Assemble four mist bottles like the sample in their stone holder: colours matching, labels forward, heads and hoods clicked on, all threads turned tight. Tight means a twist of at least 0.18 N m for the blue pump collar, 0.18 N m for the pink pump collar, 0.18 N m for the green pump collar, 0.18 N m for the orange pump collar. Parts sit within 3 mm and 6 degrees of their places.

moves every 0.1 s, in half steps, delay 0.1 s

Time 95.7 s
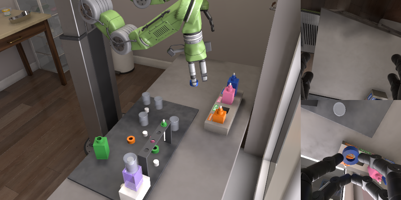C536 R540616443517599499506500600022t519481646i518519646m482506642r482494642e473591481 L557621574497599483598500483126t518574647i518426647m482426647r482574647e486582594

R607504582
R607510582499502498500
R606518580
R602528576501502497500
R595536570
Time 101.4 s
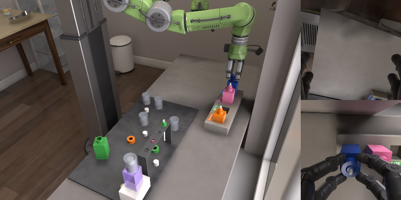C536 R580637477500600500465500406014t519486647i518516647m482515647r482486647e504574491 L557622575497599483598500483126t518574647i518426647m482426647r482574647e486582594

Ri500495500
Rt500502499i500498499m500497499r500503499
Rt500506496i500492496m500490495r500509495
R497498499500500500500t500510495i500487494m500484493r500515493
Rt500510495i500485493m500484492r500515492
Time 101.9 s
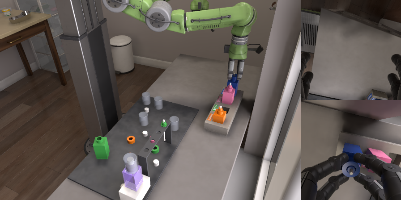C536 R580637477500600500476500403006t519490646i518512646m482511646r482490646e504574491 L557622575497599483598500483126t518574647i518426647m482426647r482574647e486582594

Rt499509496m500486493r500515493
R498498501500522500500t499509496i500485493m500486493r500515493
R496498502500566500500m500487494
R496498502500602500500
R497498499499616498500
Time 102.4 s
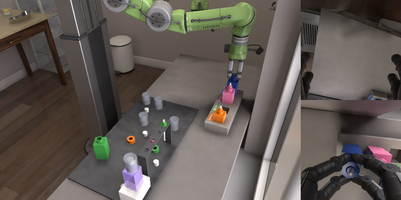C536 R580637477500600500457500410000t519493645i518509645m482506644r482493644e504574491 L557621575497599483598500483126t518574647i518426647m482426647r482574647e486582594

R497498499499620498500
R497498499500620500500
R498498501500620500500
R498498501500618500500
R496498502500618500500
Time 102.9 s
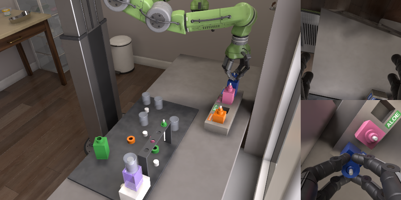C536 R581637477500600500400500493000t519492645i518509645m482506644r482493644e504575491 L557621575497599483598500483126t518574647i518426647m482426647r482574647e486582594

R497498499499620498500
R497498499499620498500
R496498500500618500500
R498498501500620500500
R497498499500620500500
